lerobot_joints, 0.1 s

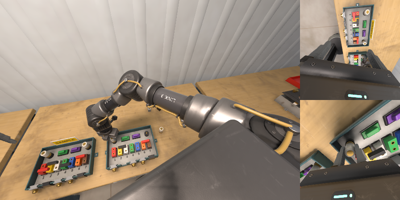R joints 82 -15 -127 69 -55 4 -145, 474 53 63, 0 0 -100, -60 -80 0, 29. L joints 132 52 -128 124 -74 19 -147, 430 371 372, 0 0 -100, 84 -54 0, 110. Torso joints 913. Base. Head -28 49. Camera 119 -37 757, 58 -31 -75, -48 -88 0
{"right_j1.pos": 81.8, "right_j2.pos": -15.3, "right_j3.pos": -126.5, "right_j4.pos": 69.1, "right_j5.pos": -55.2, "right_j6.pos": 3.9, "right_j7.pos": -144.9, "right_grip.pos": 26, "left_j1.pos": 132.2, "left_j2.pos": 52.0, "left_j3.pos": -127.7, "left_j4.pos": 123.6, "left_j5.pos": -74.2, "left_j6.pos": 19.0, "left_j7.pos": -146.9, "left_grip.pos": 100, "t1.pos": 913.4, "forward.pos": 0.0, "left.pos": 0.0, "turn_left.pos": 0.0, "pan.pos": -28.5, "tilt.pos": 48.8}

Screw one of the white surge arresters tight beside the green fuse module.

{"right_j1.pos": 78.3, "right_j2.pos": -13.7, "right_j3.pos": -119.6, "right_j4.pos": 66.7, "right_j5.pos": -61.3, "right_j6.pos": -0.4, "right_j7.pos": -119.4, "right_grip.pos": 0, "left_j1.pos": 132.2, "left_j2.pos": 52.1, "left_j3.pos": -127.8, "left_j4.pos": 123.5, "left_j5.pos": -74.2, "left_j6.pos": 19.0, "left_j7.pos": -147.0, "left_grip.pos": 100, "t1.pos": 913.5, "forward.pos": 0.0, "left.pos": 0.0, "turn_left.pos": 0.0, "pan.pos": -28.5, "tilt.pos": 48.8}
